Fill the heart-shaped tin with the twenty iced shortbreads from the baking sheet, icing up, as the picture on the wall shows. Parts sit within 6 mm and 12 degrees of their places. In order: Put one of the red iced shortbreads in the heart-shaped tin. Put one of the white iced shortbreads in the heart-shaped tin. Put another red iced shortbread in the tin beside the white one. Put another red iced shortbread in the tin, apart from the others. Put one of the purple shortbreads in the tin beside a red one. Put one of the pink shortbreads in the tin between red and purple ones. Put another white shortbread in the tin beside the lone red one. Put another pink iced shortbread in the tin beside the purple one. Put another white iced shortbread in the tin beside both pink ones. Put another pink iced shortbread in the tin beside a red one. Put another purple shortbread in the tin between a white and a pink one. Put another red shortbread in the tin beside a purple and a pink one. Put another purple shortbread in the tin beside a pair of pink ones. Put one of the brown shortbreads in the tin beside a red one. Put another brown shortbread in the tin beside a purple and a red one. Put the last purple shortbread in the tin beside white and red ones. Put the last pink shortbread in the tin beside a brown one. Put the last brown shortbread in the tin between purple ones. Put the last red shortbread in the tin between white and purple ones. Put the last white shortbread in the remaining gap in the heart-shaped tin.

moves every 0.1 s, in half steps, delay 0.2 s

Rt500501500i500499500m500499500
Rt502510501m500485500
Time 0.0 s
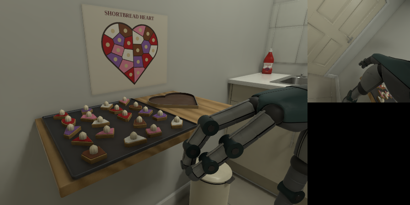C518 R522537285453588493412452496096t515488623i521606624m504606625e511441288

Rt504521503i501485504m500481501
Rt504531503i502481504m499486502
Rt504529500i503481503m499482498
Rt502520498i501481501m500482497
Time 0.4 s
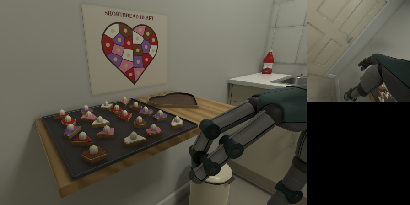C518 R522537285453588493412452496076t518503625i522597627m504591626e511441288

Rt501510498i499481499m501482496
Ri498481498m501483494
Ri498482496m501484493
Ri498482495m501485492
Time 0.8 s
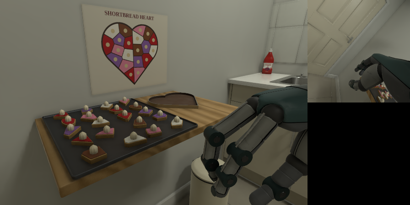C518 R522537285453588493412452496031t520527625i523574629m504572624e511441288

Ri499484494m501486491
Ri499489495m500487490
Ri499493495m500488489
Ri500496497m500489489
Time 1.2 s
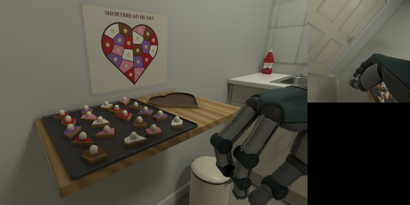C518 R522537285453588493412452496006t520529624i521549622m505549612e511441288

Ri500498498m500490488 B504500505
Rm500491487 B515500518
Rm500492487 B529501536
Rm500494487 B541502552
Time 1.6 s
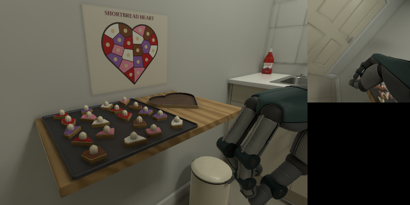C518 R522537285453588492412452495000t520529624i520543618m505535597e511441288

Rm500497490 B550503562
R498500499m500500492 B554503566
R500500497m500502494 B553503565
Rm500502495 B548503558
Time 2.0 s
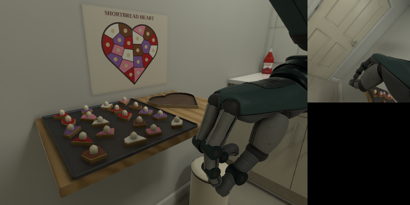C518 R513537289454588485414452481000t520529624i520543618m505528581e503441290

Rm500503495 B539502547
Rm500503495 B526501531
Rm500503495 B511501514
R503498500m500503496
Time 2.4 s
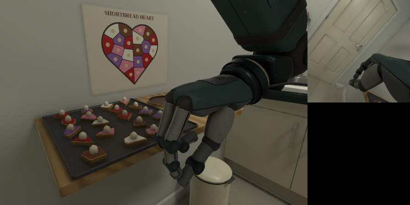C518 R504537292458588477418452467000t520529624i520543618m505531574e493440290

Rm500503496
R500500500m500503496
Rm500504496
Rm500504497
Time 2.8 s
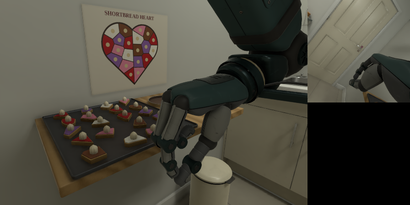C518 R504537291458588477419452466000t520529624i520543618m505536568e491440291

hold
hold
hold
R485504497500502497500 B500500500
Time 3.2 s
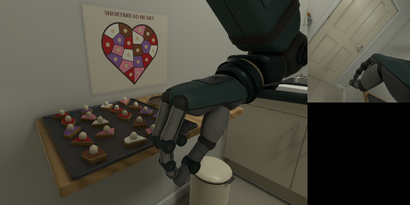C518 R503537291458588477419452466000t520529624i520543618m505540564e491440291

R465506492502504493500
R439508487504506489500
R415510488505510483500
R391506494507514477500
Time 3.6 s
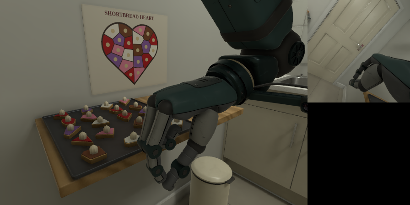C518 R498538290460589479417455467000t520529624i520543618m505540564e490437291

R375496506508518471500
R374482525508522468500
R379472544507524464500
R394462565508528461500
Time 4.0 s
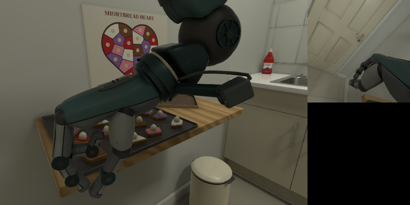C518 R478540289472595485409469474000t520529624i520543618m505540564e485417297

R411452585506528459500
R434446600505530461500
R453442608503530462500
R472438613500530462500
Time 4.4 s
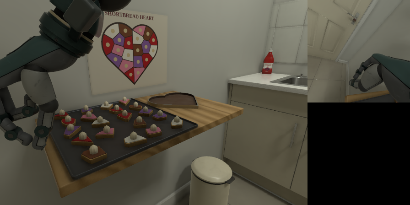C518 R454531305500600493400500495000t520529624i520543618m505540564e485393312

R489436618500530462500
R506438618498530461500
R519438615496530462500
R532436612494530464500
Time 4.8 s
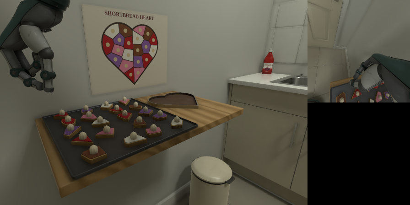C518 R450517328526596490405527517000t520529624i520543618m505540564e490376328

R540436606493530468500
R544442592492526471500
R542452574493520475500
R532468551494514482500
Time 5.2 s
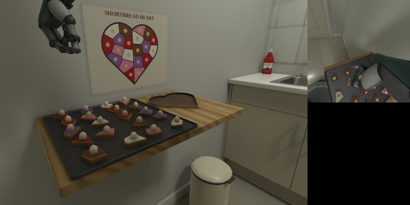C518 R457503350544587478421550535000t520529624i520543618m505540564e498367342

R521482530496510488500
R510492513
R504498502
hold
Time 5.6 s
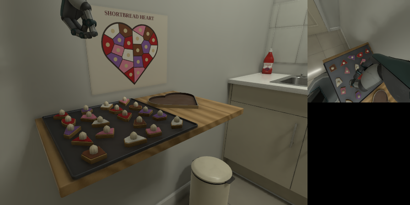C518 R463496359551580470431560541000t520529624i520543618m505540564e503363349

hold
hold
R500508500e500508500
R500520500e500522500
R500536500e500536500
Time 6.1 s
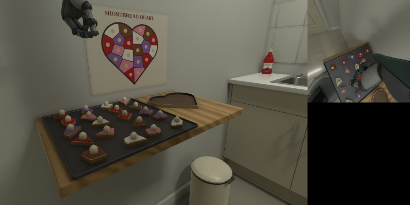C518 R463496359552580470431560540000t520529624i520543618m505540564e504363349

R500546500e498546501
R500556500e494552502
R500550500e496548501
R500542500e500542500
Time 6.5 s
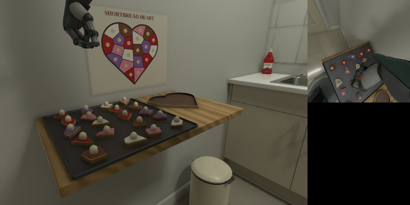C518 R463503359552580470431560540000t520529624i520543618m505540564e503370349

R500542500e500542500
R503542500e500542500
R501540502e500542500
R500540500e500542500
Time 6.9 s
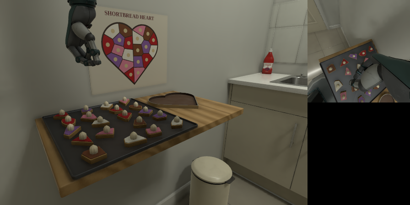C518 R463514359552580470431560540000t520529624i520543618m505540564e503380349

R500540500e500542500
R500536500e502540499
R500526500e506532498
R500514500
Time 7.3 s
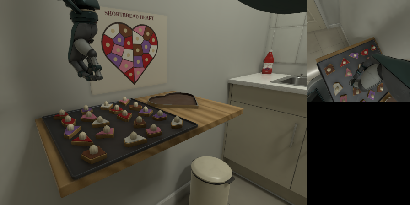C518 R464522359552580470431560540000t520529624i520543618m505540564e503389349

hold
hold
hold
hold
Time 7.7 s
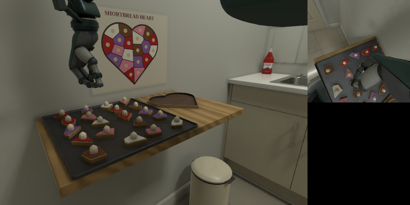C518 R463526359552580470431560540000t520529624i520543618m505540564e504393349

Rt503504500
Rt512507500
hold
Rt510504499
Rt509502499
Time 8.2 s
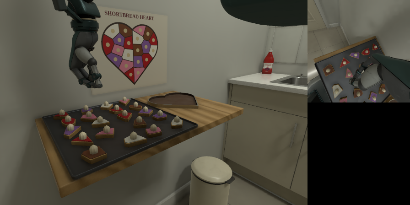C518 R463526359552580470431560540000t525532625i520543618m505540564e503393349

Rt508501499
Rt507500499
Rt507500498
Rt507500498
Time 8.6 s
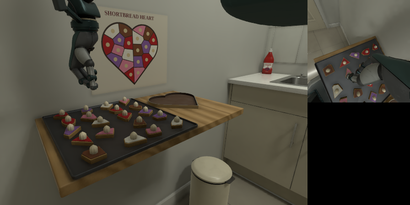C518 R463526359552580470431560540000t538535624i520543618m505540564e503393349

Rt507500498
Rt506500498
Rt506500498
Rt506501498
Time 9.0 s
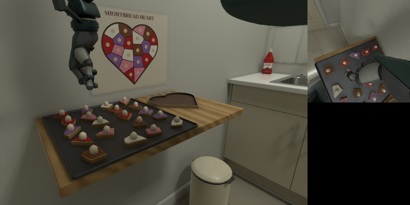C518 R463526359552580470431560540000t547536621i520543618m505540564e503393349

R496506498500498500500t505501499
R491518495500496500500
R483532488500494500500t501500500
R478544484500494500500
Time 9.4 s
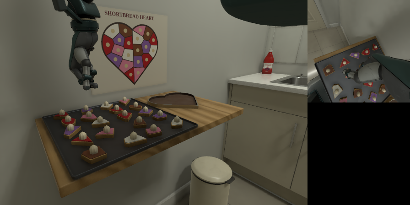C518 R463526359552580470431560540000t554536619i520543618m505540564e503393349

R475558484500494500500
R476570486500492500500
R481580489
R487580493500496500500
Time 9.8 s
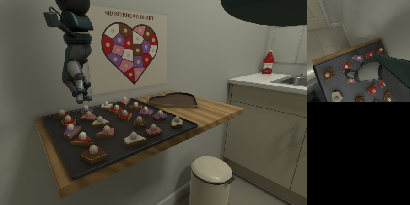C518 R459536356554580472429560537000t555536619i520543618m505540564e497401349

R495552497
R499518498
hold
hold
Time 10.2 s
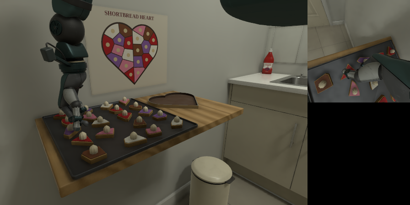C518 R456551354555579474428561534000t555536619i520543618m505540564e490414349

hold
R498506501t500498500
R498514501
R500520500
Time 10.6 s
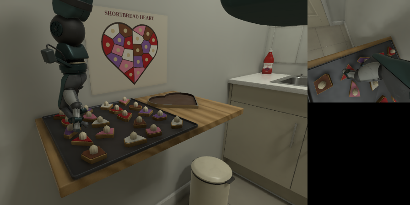C518 R456551354555580474428561534000t555536619i520543618m505540564e490414349

R500524500
R500520500
R501514502
R500506500
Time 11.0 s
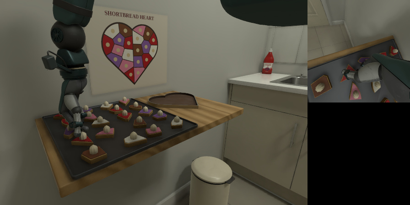C518 R456555354555580474428561534000t555534619i520543618m505540564e489417349

R500502500
hold
Ri500499500
Rt496499501
Rt496498501
Rt496501501i500501500
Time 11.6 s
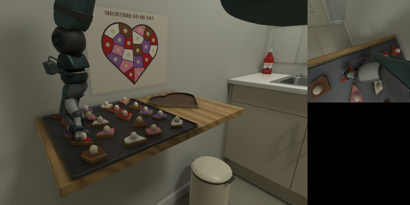C518 R456557355555580474428561534000t555534619i520543617m505540564e488419349

Rt496502501
Rt496503501
Rt496502501
hold
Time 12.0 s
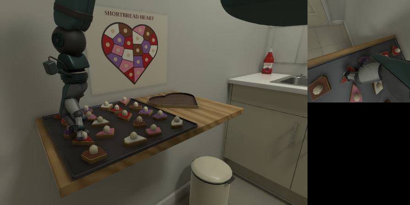C518 R456557354555580474428561534000t551534620i520543617m505540564e488419349

Rt497501501i500499500
Rt497502501
Rt497503500
Rt497502500
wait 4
R500496500
R500492500
R500486500
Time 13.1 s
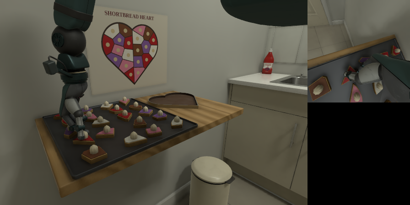C518 R456556355555580474428561534000t547534622i520543618m505540564e488419349

R501478502
R501468502
R501462502
R509464508
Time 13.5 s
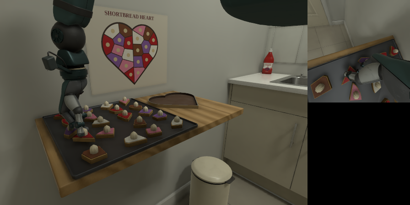C518 R456554355555580474428561534000t547535622i520543618m505540564e489416349

R523472520
R541480536
R557488550
R572494563
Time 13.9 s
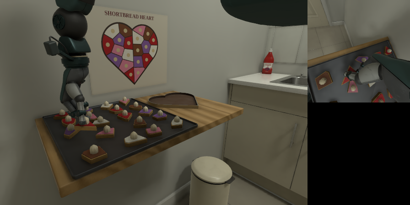C518 R457547356555580474428560534000t547535622i520543618m505540564e492410350

R580498570500498500500
R582500573
R584500574
R584500574
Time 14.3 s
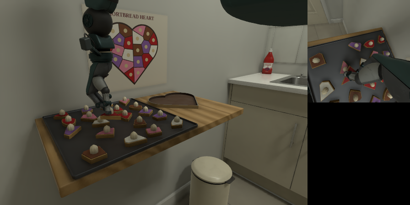C518 R472545369554580474428560534000t547535622i520543618m505540564e499405359

R582500573
R582500573
R584500574
R584500574500498500500
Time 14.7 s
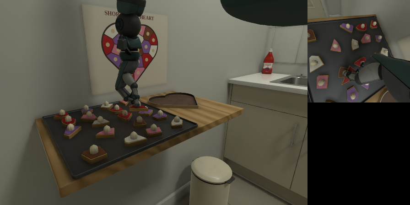C518 R490545385555580475428560534000t547535622i520543618m505540564e509403372

R584500574
R582498573
R582500573
R582500573
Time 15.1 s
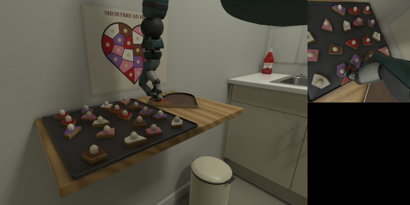C518 R508545401555580475427560533000t547535622i520543618m505540564e521403384

R581500571
R573502564
R560506554
R542512538
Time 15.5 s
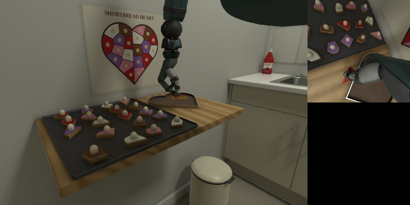C518 R524545415555580475427560533000t547535622i520543618m505540564e534404393

R526514523
R511510511
hold
hold
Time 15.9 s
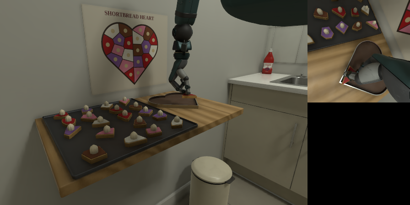C518 R536547425555580475427560533000t547535622i520543618m505540564e542408398

hold
R499506498500502500500
R499514498500504500500
R497522500
R499526498
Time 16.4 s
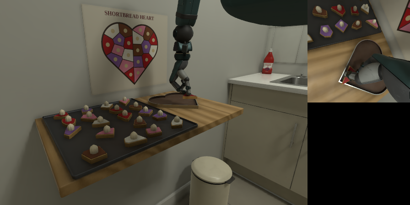C518 R537548426555580475427560533000t547535622i520543618m505540564e542408398

R499526498
R500522500
R502516499
R502512499
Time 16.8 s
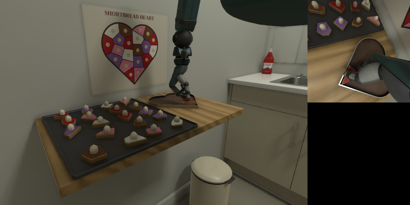C518 R536553426554580474428560534000t547535622i520543618m505540564e541413400

R500508497
R499506498
hold
hold
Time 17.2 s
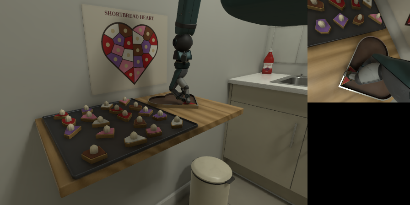C518 R536556425554580474428560534000t547535622i520543618m505540564e541415401

hold
Rt503499498i500501500
hold
hold
Rt502497500
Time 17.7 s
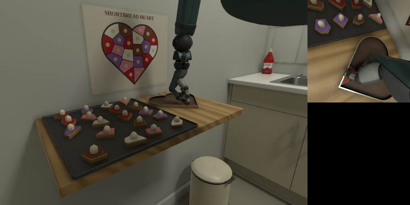C518 R536556425554580474428560534000t548534621i520543618m505540564e541415401

Rt502496500
Rt502497500i500499500
Rt502498500
Rt502498500
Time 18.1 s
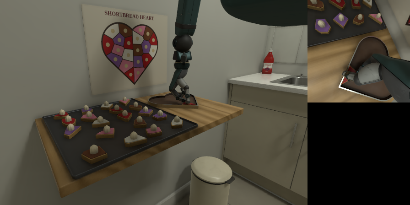C518 R536556425554580474428560534000t551532620i520543618m505540564e541415401

Rt502498499
Rt502498499
Rt502498499i500501500
hold
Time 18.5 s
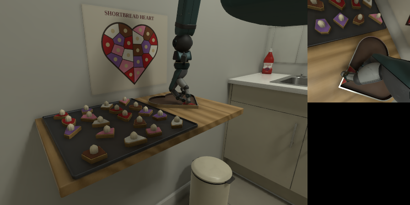C518 R536556425554580474428560534000t554529619i520543618m505540564e541415401

Rt508500497i500501501
R501498502
R502494503
R501488502
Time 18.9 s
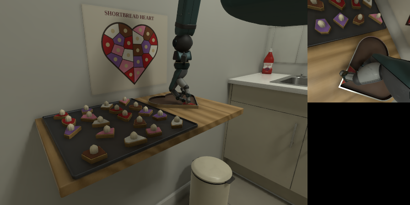C518 R536556425554580474428560534000t559527617i520543618m505540564e541415401

R500480500t498500501
R500470500t497500501i500499499
R499466498500498500500t496500501
R495474487500492500500
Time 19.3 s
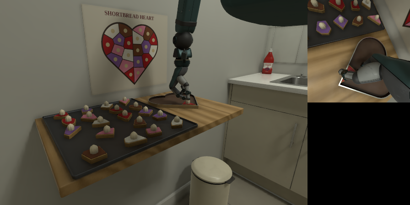C518 R536553426554580474428560534000t561528617i520544619m505540564e541413400

R487482470500484500500t498500501
R474490444500470500500
R463492420500456500500
R455496401500446500500
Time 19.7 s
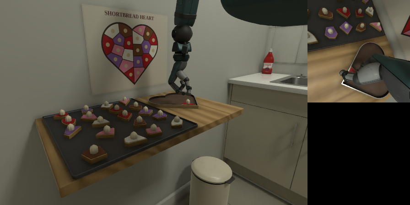C518 R535548421556580479425560528000t558528618i520543618m505540564e540408397

R451498389499440498500
R449500383499436498500
R450500384500436500500
R455504398500444500500
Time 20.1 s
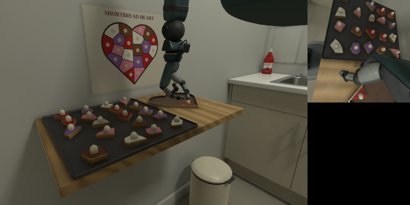C518 R525547400560580504420560495000t558528618i520543618m505540564e529402389

R463508414500454500500
R476514440499466498500
R486518463499478498500
R492514483
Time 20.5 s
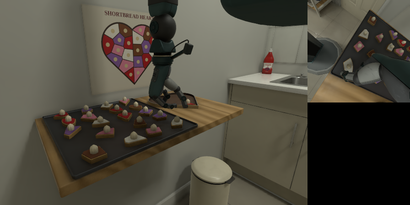C518 R516548381554580527428560465000t558528618i520543618m505540564e514401376

R498506494500498500500
R500500500
hold
hold
hold
